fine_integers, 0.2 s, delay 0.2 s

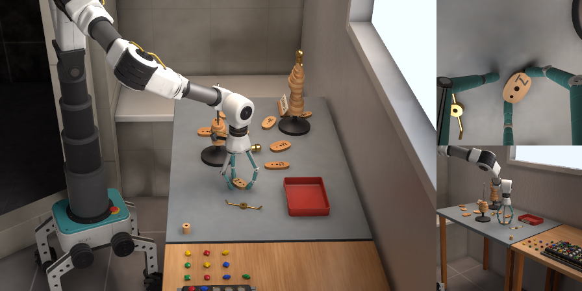R 395 -599 14, 0 0 -100, 95 30 0, 52, tips 0 -25 200, 33 17 200, -32 16 200. Base. Camera -366 -2156 1285, 34 77 -54, 91 -41 0
39525,-59889,1373,-18593,-25285,-58,5207,0,-2467,19972,3253,1661,19972,-3222,1630,20007,0,0,0

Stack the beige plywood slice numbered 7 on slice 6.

39527,-59570,3612,-18801,-25108,-62,3733,0,-2461,19975,900,1417,19478,-842,1380,19511,2,1,0
